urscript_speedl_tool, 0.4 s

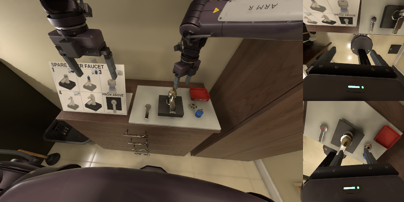R 153 346 391, 1 100 0, 86 0 50, 64. L -181 203 277, 0 100 0, 99 0 -13, 110. Base. Camera 559, 0 78 63, 100 0 0

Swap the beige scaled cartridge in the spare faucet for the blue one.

speedl(in_tool([0.041, -0.062, 0.003, 0.00, 0.00, 0.00]), a=5) # right
rq_move(106) # right
speedl(in_tool([0.000, -0.002, 0.000, 0.00, 0.00, 0.00]), a=5) # left
rq_move(0) # left
set_base([0.000, 0.000, 0.000])
